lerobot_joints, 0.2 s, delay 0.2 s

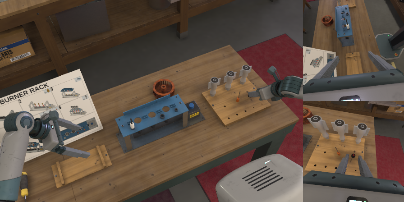R joints 79 82 -94 115 -126 48 48, 612 -501 70, 61 0 -79, 0 -100 0, 38. L joints 72 54 -56 89 108 -91 125, 632 296 197, 0 -56 -83, -100 0 0, 120. Torso joints 659. Base. Camera -32 235 1162, 58 -21 -78, -41 -91 -6
{"right_j1.pos": 78.7, "right_j2.pos": 81.8, "right_j3.pos": -93.6, "right_j4.pos": 115.2, "right_j5.pos": -125.9, "right_j6.pos": 47.9, "right_j7.pos": 47.7, "right_grip.pos": 29, "left_j1.pos": 72.3, "left_j2.pos": 54.2, "left_j3.pos": -55.8, "left_j4.pos": 88.8, "left_j5.pos": 107.8, "left_j6.pos": -90.5, "left_j7.pos": 124.7, "left_grip.pos": 94, "t1.pos": 659.4, "forward.pos": 0.0, "left.pos": 0.0, "turn_left.pos": 0.0}

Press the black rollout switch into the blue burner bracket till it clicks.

{"right_j1.pos": 75.9, "right_j2.pos": 78.2, "right_j3.pos": -94.2, "right_j4.pos": 110.3, "right_j5.pos": -128.1, "right_j6.pos": 44.7, "right_j7.pos": 48.8, "right_grip.pos": 29, "left_j1.pos": 72.3, "left_j2.pos": 54.2, "left_j3.pos": -55.8, "left_j4.pos": 88.9, "left_j5.pos": 107.8, "left_j6.pos": -90.5, "left_j7.pos": 124.7, "left_grip.pos": 94, "t1.pos": 659.4, "forward.pos": 0.0, "left.pos": 0.0, "turn_left.pos": 0.0}
